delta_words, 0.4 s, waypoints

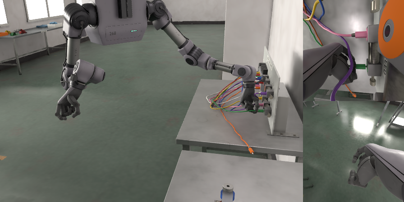R -362 493 1119, 23 85 -48, -94 33 13, 12, tips 15 28 108, 23 65 109, 5 43 74, -11 40 66, -27 38 60. L 543 626 1439, 21 56 -80, 24 -82 -51, 0, tips 14 -37 108, 21 -52 110, 5 -45 63, -12 -43 56, -28 -40 51. Base. Camera 710, -1 35 94, 100 4 0

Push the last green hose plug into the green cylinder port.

R left 2 away 1 tipaway 0 L right 18 up 13 near 9 tipright 1t503489494i499512492m500500500r500500500l500500500 B500500500
